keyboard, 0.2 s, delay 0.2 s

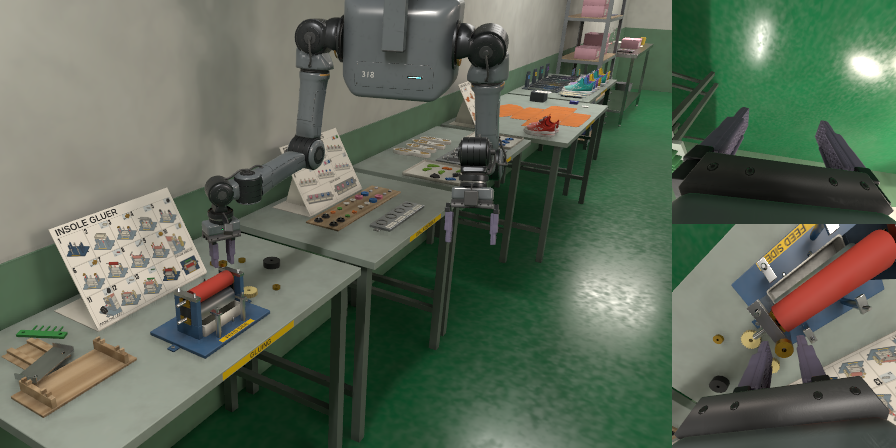R -303 753 1535, -1 100 1, -83 0 -55, 36. L 336 580 1329, -2 94 -35, 95 -9 -31, 94. Base. Camera 908, 1 38 92, 100 -2 0

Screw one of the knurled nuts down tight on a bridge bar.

R> q23
